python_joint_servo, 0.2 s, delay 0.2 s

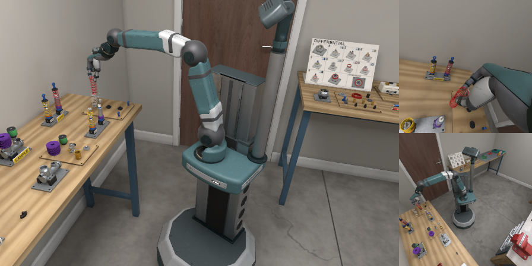R joints 77 10 86 44 24, 215 -563 223, 26 -3 -97, -11 -99 0, 11, tips 15 29 124, 16 64 125, 7 45 63. Torso joints 477. Base. Camera 968 582 790, -68 -49 -54, -61 79 6
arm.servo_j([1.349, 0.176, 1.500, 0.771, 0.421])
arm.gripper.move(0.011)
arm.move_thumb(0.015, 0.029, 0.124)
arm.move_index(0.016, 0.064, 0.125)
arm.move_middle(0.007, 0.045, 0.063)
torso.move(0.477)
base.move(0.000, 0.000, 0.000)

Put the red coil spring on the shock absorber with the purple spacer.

arm.servo_j([1.313, 0.076, 1.584, 0.790, 0.418])
arm.gripper.move(0.000)
arm.move_thumb(0.016, 0.041, 0.121)
arm.move_index(0.017, 0.052, 0.122)
